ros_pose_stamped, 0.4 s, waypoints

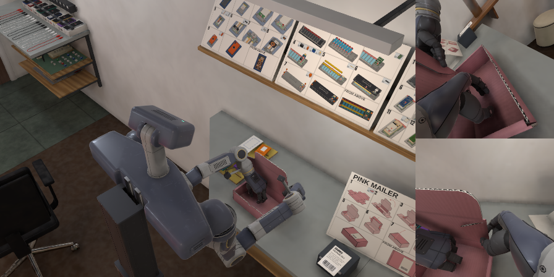R 584 -59 117, 1 65 -76, 100 -3 -1, 0, tips 13 42 121, 17 55 123, 7 45 64, -10 41 58, -22 41 52. L 524 56 18, 6 -1 -100, -7 100 -1, 32, tips 16 -22 124, 23 -67 125, 6 -71 125, -10 -41 64, -21 -40 58. Base. Camera -369 -809 1545, 44 59 -68, 78 -63 -5
right_pose: {position: {x: 0.5838, y: -0.0589, z: 0.1173}, orientation: {x: -0.675, y: -0.653, z: -0.243, w: 0.244}}
right_gripper: {position: 0.0000}
right_thumb: {thumb_x: 0.0135, thumb_y: 0.0422, thumb_z: 0.1211}
right_index: {index_x: 0.0166, index_y: 0.0552, index_z: 0.1229}
right_middle: {middle_x: 0.0068, middle_y: 0.0446, middle_z: 0.0637}
right_ring: {ring_x: -0.0096, ring_y: 0.0413, ring_z: 0.0576}
right_little: {little_x: -0.0216, little_y: 0.0410, little_z: 0.0520}
left_pose: {position: {x: 0.5235, y: 0.0559, z: 0.0176}, orientation: {x: -0.035, y: 0.999, z: -0.004, w: 0.032}}
left_gripper: {position: 0.0318}
left_thumb: {thumb_x: 0.0163, thumb_y: -0.0223, thumb_z: 0.1240}
left_index: {index_x: 0.0233, index_y: -0.0674, index_z: 0.1249}
left_middle: {middle_x: 0.0064, middle_y: -0.0707, middle_z: 0.1250}
left_ring: {ring_x: -0.0100, ring_y: -0.0407, ring_z: 0.0644}
left_little: {little_x: -0.0214, little_y: -0.0396, little_z: 0.0581}
base: {forward: 0.0000, left: 0.0000, turn_left: 0.000}

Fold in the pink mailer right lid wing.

right_pose: {position: {x: 0.5801, y: -0.0578, z: 0.1158}, orientation: {x: -0.671, y: -0.656, z: -0.241, w: 0.246}}
right_thumb: {thumb_x: 0.0134, thumb_y: 0.0397, thumb_z: 0.1213}
right_index: {index_x: 0.0164, index_y: 0.0568, index_z: 0.1232}
right_middle: {middle_x: 0.0068, middle_y: 0.0435, middle_z: 0.0637}
right_ring: {ring_x: -0.0096, ring_y: 0.0413, ring_z: 0.0586}
right_little: {little_x: -0.0213, little_y: 0.0408, little_z: 0.0519}
left_pose: {position: {x: 0.5206, y: 0.0562, z: 0.0049}, orientation: {x: -0.033, y: 0.999, z: -0.009, w: 0.028}}
left_gripper: {position: 0.0313}
left_thumb: {thumb_x: 0.0156, thumb_y: -0.0239, thumb_z: 0.1246}
left_index: {index_x: 0.0239, index_y: -0.0698, index_z: 0.1251}
left_middle: {middle_x: 0.0064, middle_y: -0.0708, middle_z: 0.1250}
left_ring: {ring_x: -0.0100, ring_y: -0.0404, ring_z: 0.0639}
left_little: {little_x: -0.0207, little_y: -0.0398, little_z: 0.0575}
base: {forward: 0.0000, left: -0.0001, turn_left: 0.000}
